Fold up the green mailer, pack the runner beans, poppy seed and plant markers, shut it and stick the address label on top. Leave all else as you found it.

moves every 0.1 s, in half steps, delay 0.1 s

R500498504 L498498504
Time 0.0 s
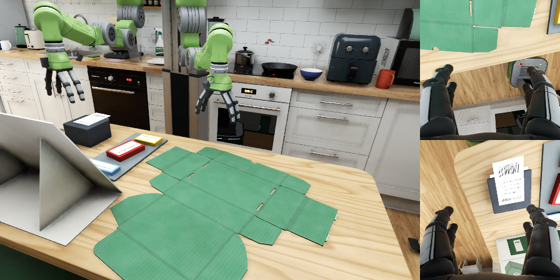C525 R370566481500600500583500444126t518426647i518574647m482574647r482426647e384519556 L508577471500600500417500556126t518574647i518426647m482426647r482574647e489540541

B500501500
B500505501
L501498503 B501510501
B502516502
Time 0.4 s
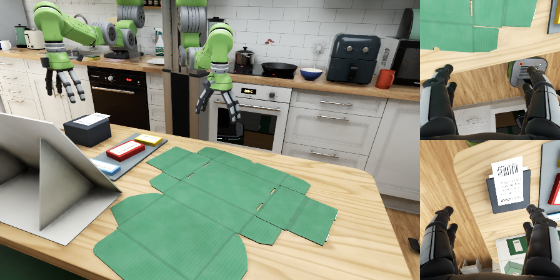C525 R371566481500600500583500444126t518426647i518574647m482574647r482426647e385519555 L509577470500600500417500556126t518574647i518426647m482426647r482574647e489540541

B502521503
B502525503
B502529504
B502534505
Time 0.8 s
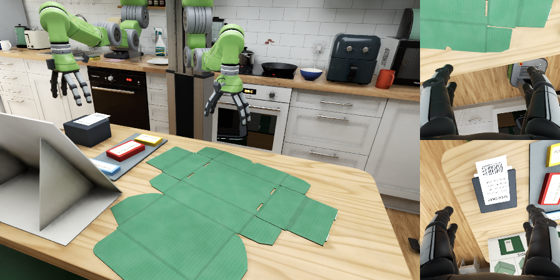C525 R380566473500600500583500444126t518426647i518574647m482574647r482426647e392519549 L518577464500600500417500556126t518574647i518426647m482426647r482574647e497540535

B503539505
B504542505
B504546506
B503549506
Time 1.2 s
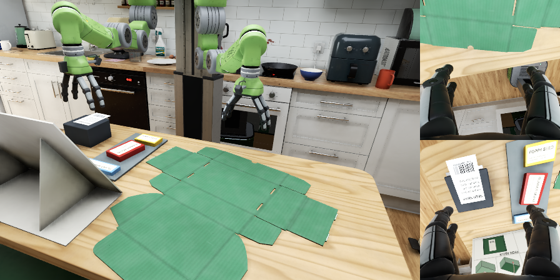C525 R396566462500600500584500446126t518426647i518574647m482574647r482426647e406519538 L534577455500600500416500554126t518574647i518426647m482426647r482574647e511540526

B504552506
B504554507
B504556508
B504558508
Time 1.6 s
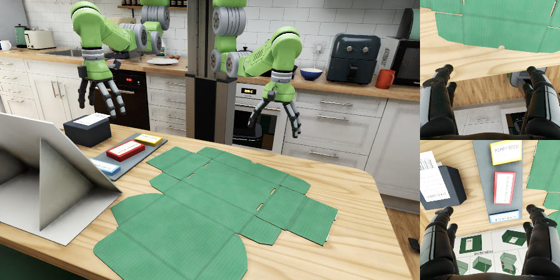C525 R418566446500600500585500448126t518426647i518574647m482574647r482426647e426519523 L556577442500600500415500552126t518574647i518426647m482426647r482574647e531540513

B505560508
B505561508
B504561508
B504562508
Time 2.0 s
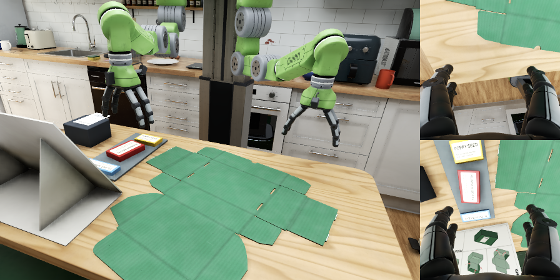C525 R443566428500600500586500450126t518426647i518574647m482574647r482426647e449519506 L581577428500600500414500550126t518574647i518426647m482426647r482574647e554540498

B505562508
B505561508
B505559507
B504558507
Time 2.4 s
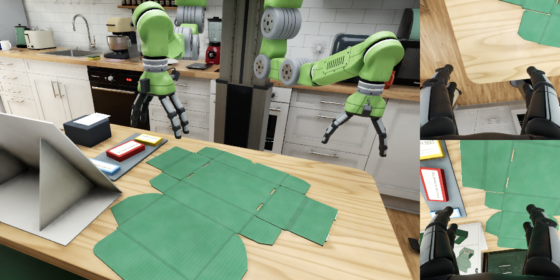C525 R469566411500600500588500452126t518426647i518574647m482574647r482426647e473519489 L608577414500600500412500548126t518574647i518426647m482426647r482574647e578540484

B504556507
B504553507
B504551507
B504548506
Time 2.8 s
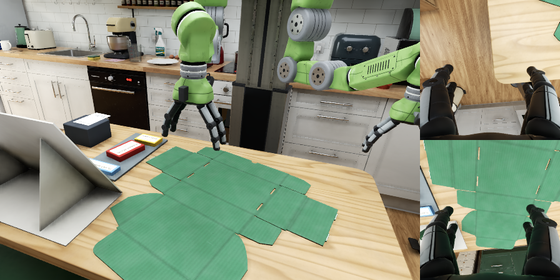C525 R493566397500600500589500454126t518426647i518574647m482574647r482426647e495519474 L631577403500600500411500546126t518574647i518426647m482426647r482574647e601540472

B503544506
B503541505
B503537505
B503533504
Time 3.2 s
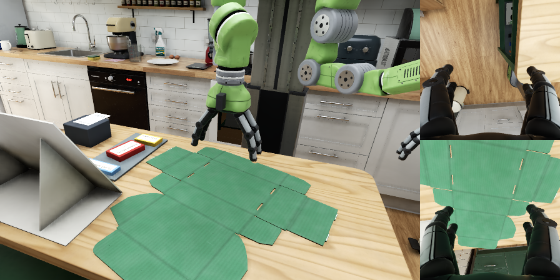C525 R512566385500600500589500455126t518426647i518574647m482574647r482426647e513519463 L650577394500600500411500545126t518574647i518426647m482426647r482574647e619540462

B502528504
B502523503
B501518502
B501514502
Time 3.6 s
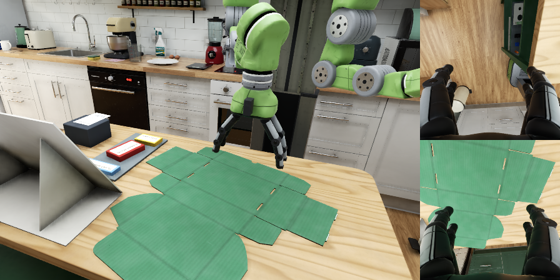C525 R523566379500600500590500456126t518426647i518574647m482574647r482426647e525519455 L661577388500600500410500544126t518574647i518426647m482426647r482574647e631540456

B501509501
hold
hold
hold
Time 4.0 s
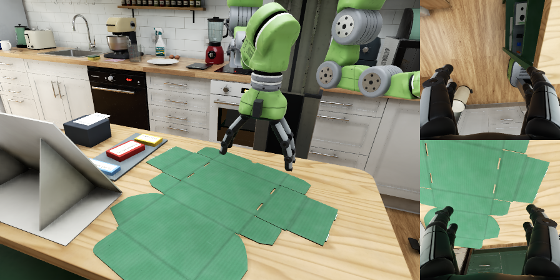C525 R527566377500600500590500456126t518426647i518574647m482574647r482426647e529519453 L665577387500600500410500544126t518574647i518426647m482426647r482574647e635540454

hold
hold
hold
hold
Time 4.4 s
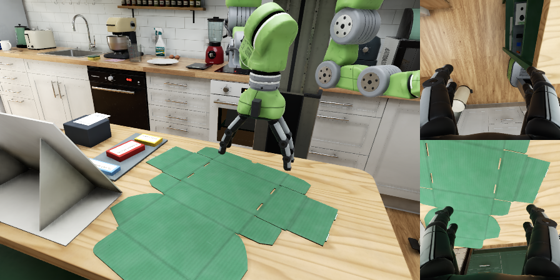C525 R526566377500600500590500456126t518426647i518574647m482574647r482426647e529519453 L664577387500600500410500544126t518574647i518426647m482426647r482574647e635540454

hold
hold
hold
hold
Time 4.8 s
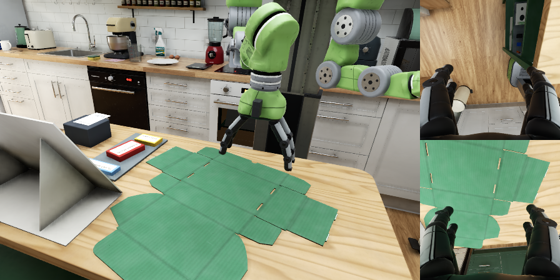C525 R526566377500600500590500456126t518426647i518574647m482574647r482426647e529519453 L664577387500600500410500544126t518574647i518426647m482426647r482574647e635540454

hold
hold
hold
hold
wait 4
